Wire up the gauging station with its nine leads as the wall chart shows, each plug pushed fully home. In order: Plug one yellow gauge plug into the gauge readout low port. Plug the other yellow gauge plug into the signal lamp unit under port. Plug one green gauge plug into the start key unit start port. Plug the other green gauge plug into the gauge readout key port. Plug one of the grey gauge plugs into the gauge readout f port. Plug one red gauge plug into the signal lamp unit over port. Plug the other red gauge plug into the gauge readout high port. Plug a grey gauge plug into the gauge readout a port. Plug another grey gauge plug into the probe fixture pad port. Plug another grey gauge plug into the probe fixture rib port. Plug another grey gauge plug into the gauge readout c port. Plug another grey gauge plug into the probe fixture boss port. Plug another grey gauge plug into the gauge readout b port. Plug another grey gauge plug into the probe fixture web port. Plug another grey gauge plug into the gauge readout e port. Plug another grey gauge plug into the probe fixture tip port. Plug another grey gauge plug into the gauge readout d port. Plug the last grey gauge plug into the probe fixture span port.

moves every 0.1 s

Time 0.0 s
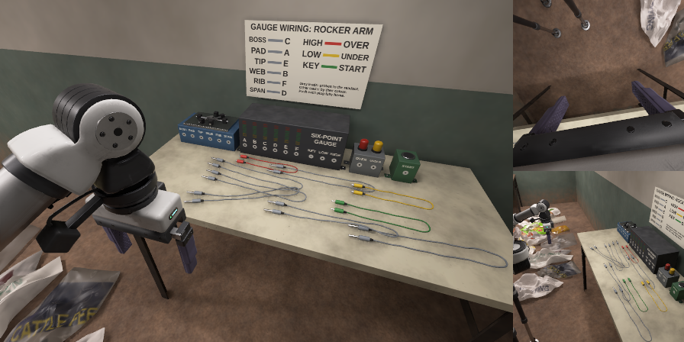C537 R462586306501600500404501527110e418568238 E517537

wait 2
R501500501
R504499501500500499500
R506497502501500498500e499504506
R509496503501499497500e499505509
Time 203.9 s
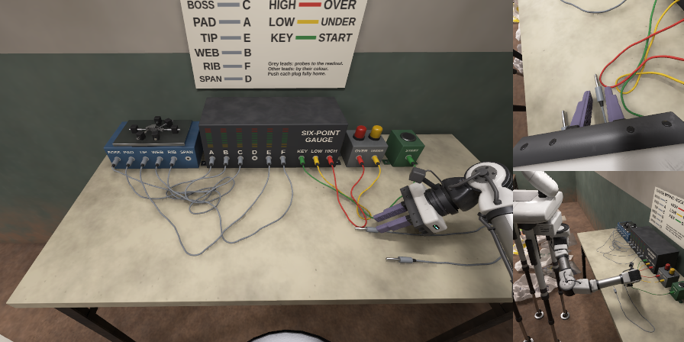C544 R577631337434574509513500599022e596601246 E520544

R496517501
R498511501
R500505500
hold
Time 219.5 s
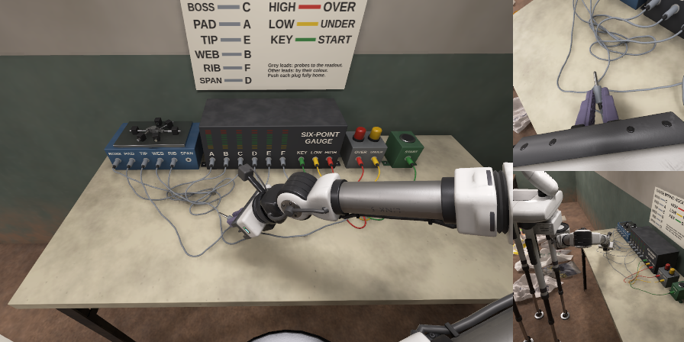C544 R485624338443575534551500586012e582536272 E520544

R478499519501514500500e491508532
R476499523501517500500e507544537
R473499528501520501500e506562546
R472499529501521501500e491551551
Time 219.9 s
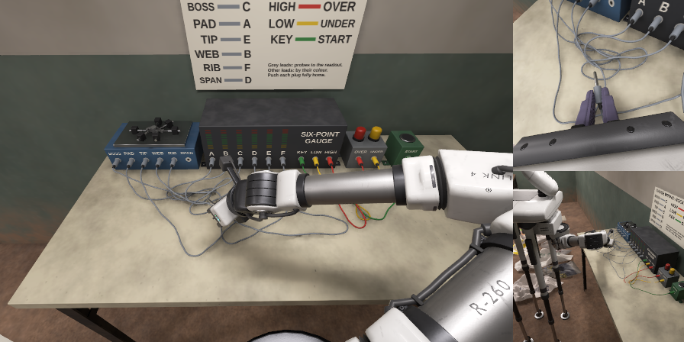C544 R477624346451575544567500574012e581548288 E520544

R472498528501521500500
R472498528501521500500
R471499528501521500500
R472500528501520500500e454507545
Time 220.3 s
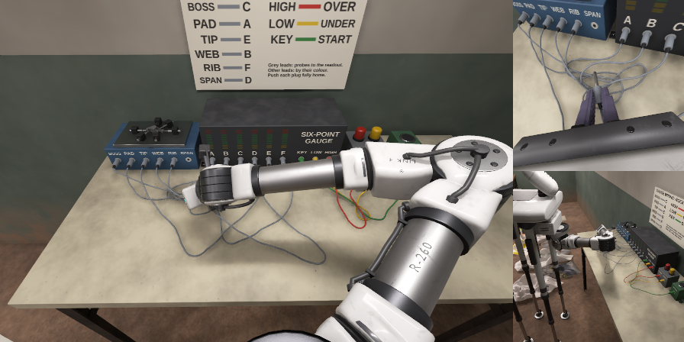C544 R463624359468575558588500548012e568558309 E520544

R472500528501520500500e452503540
R473501529501520500500e450504536
R475503529500520500500e451507531
R478506530500520500500e453507526
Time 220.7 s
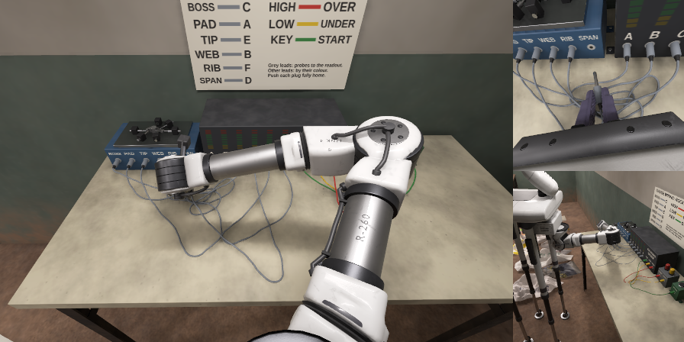C544 R452625370486575565598500522012e547560324 E520544

R482509529501518500500
R488511525501513500500
R495512519500507500500
R499508511
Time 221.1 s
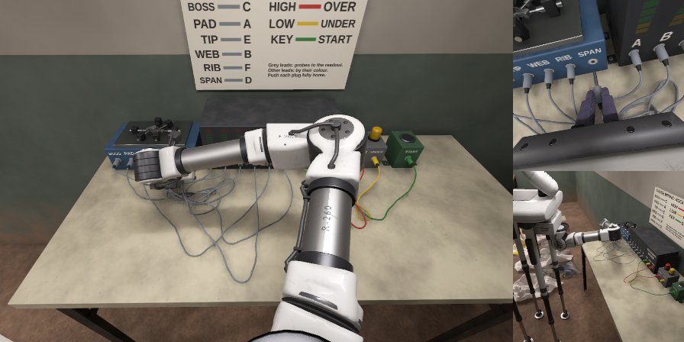C544 R447629380499575566600499503012e534564330 E520544

hold
hold
hold
R500498503500501500500
